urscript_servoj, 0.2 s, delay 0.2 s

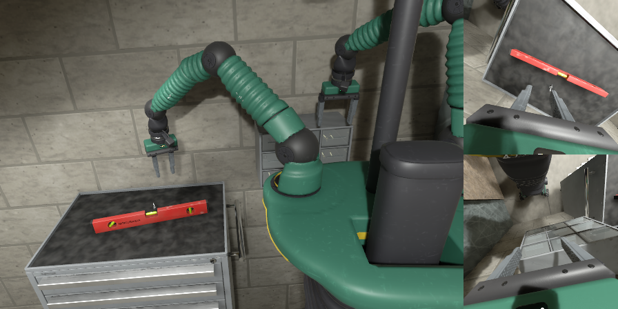R joints -25 7 13 111 -10 53 38, 404 30 360, 20 2 -98, -9 100 0, 96. L joints 53 43 -11 86 17 44 -44, 341 655 198, 13 8 -99, -47 88 0, 45. Torso joints 885. Camera -645 286 769, 89 10 -45, 8 -99 -6
servoj([-0.4320, 0.1230, 0.2327, 1.9328, -0.1715, 0.9236, 0.6582]) # right
rq_move(32) # right
servoj([0.9300, 0.7590, -0.1888, 1.5061, 0.2995, 0.7730, -0.7703]) # left
rq_move(151) # left
set_torso([0.885])

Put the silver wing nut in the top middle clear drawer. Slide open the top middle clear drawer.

servoj([-0.5739, 0.2669, 0.2662, 1.9032, -0.3164, 0.8137, 0.9080]) # right
servoj([0.9873, 1.0634, -0.1736, 1.2100, 0.3554, 0.7212, -0.7126]) # left
